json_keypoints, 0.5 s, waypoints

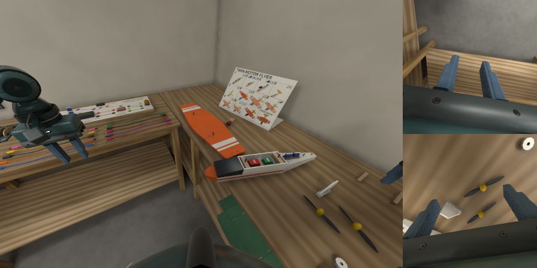R 295 -531 142, -1 1 -100, -98 22 1, 100. L 392 366 198, 1 0 -100, -40 92 -1, 34. Base. Head 0 38. Camera 116 0 496, 79 0 -62, 0 -100 0
{"right": {"points": [295.5, -531.7, 262.3, 353.2, -543.8, 141.9, 236.1, -517.6, 142.8]}, "left": {"points": [390.4, 366.7, 318.4, 381.2, 391.2, 198.2, 403.0, 341.6, 198.6]}, "base": [0.0, 0.0, 0.000], "head": [0.000, 0.663]}

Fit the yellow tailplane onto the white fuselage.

{"right": {"points": [256.8, -645.1, 222.5, 304.6, -679.2, 101.8, 208.0, -608.0, 103.1]}, "left": {"points": [390.4, 366.7, 318.1, 381.2, 391.3, 197.9, 402.9, 341.7, 198.3]}, "base": [0.0, -0.1, 0.000]}
